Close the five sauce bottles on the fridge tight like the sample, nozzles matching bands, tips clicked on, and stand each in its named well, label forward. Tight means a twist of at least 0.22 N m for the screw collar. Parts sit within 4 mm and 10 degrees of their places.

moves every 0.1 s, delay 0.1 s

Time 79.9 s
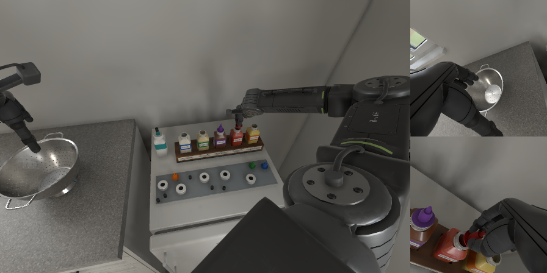C547 R534628393500600499499501600008t513529604i520549606m505551605r492536547l482535543e587553324 L416558309500600500567500426081t513510603i518411604m503410605r489410602l476412586e403500222 E458547

R500499498
hold
hold
R499501499
R498503498
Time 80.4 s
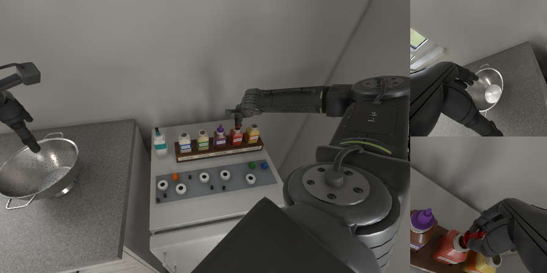C547 R533628393500600500499500600008t513529604i520549606m505551605r492536547l482535543e587553325 L416558309500600500567500426081t513510603i518411604m503410605r489410602l476412586e402500222 E458547

R498506498
R499508498
R500509498
R500508499
R500505499
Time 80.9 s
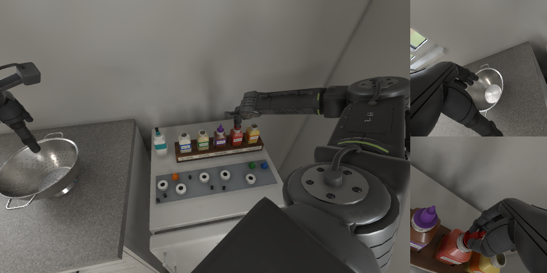C547 R533632393500600500499500600008t513529604i520549605m505551605r492536547l482535543e585554326 L416558309500600500567500426081t513510603i518411604m503410605r489410602l476412586e402500222 E458547

hold
R500500498
Rt500511496
hold
Rt500509497i499495498m500496498
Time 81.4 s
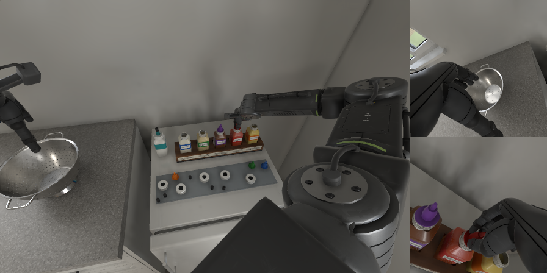C547 R533633393500600500499500600008t512529604i520548605m505551604r492536547l482535543e585554326 L416558309500600500567500426081t513510603i518411604m503410605r489410602l476412586e402500222 E458547

Rt500503499i500499499m500499499
R500499499500499500500t501500500i500501500m500501500
R500499499500498500500t500499500i500502500m500502500
R500497499t500499500i500502500m500502500
R500487499t500498500i500503500m500503500
R500475498t500495500i500507500m500506500r500499501l500500501
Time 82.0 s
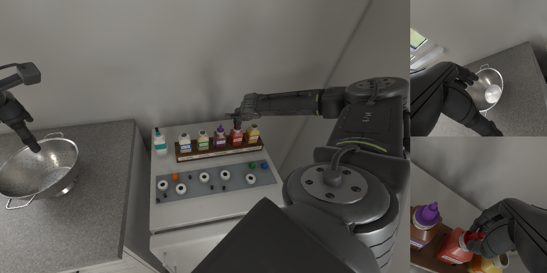C547 R533632393500600500497500600014t513526604i520551605m505554604r492536547l482535543e586554326 L416558309500600500567500426081t513510603i518411604m503410605r489410602l476412586e402500222 E458547

R500463497t500490500i500511500m500509501r500498503l500499503
R503459495t500492500m500506501r500499505
R510475488500498500500l501498503
R520498480500497500500r500500502l501499503
R531525469500495500500r500500502l501499502
